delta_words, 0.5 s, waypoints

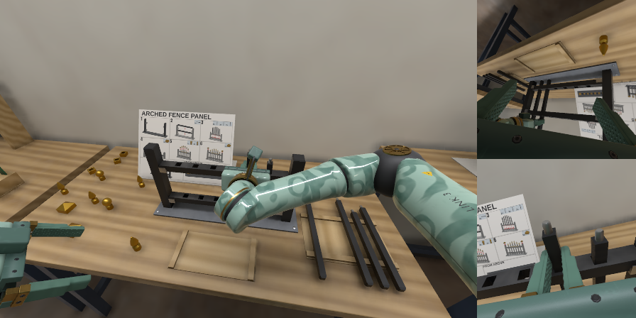R 32 331 431, 15 26 95, 99 0 -15, 15. L -300 348 181, 56 70 44, -62 0 79, 110. Base. Head -14 36. Camera 563, 0 58 81, 100 0 0

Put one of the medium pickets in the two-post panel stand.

R near 1 tipaway 0 open 12 L right 0 B500500500
